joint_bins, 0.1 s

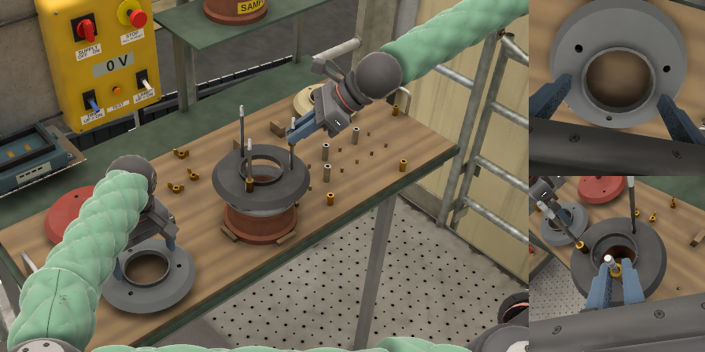R joints 117 38 -113 124 -113 36 52, 706 37 242, 47 57 -68, 77 -63 0, 14. L joints 109 59 -119 107 95 -75 44, 745 382 75, 0 0 -100, 0 100 0, 110. Torso joints 520. Base. Camera -57 746 1043, 58 -48 -66, -63 -78 1

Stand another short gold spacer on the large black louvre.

122 128 127 129 118 128 133 1 128 128 128 128 128 128 128 255 128 128 128 128
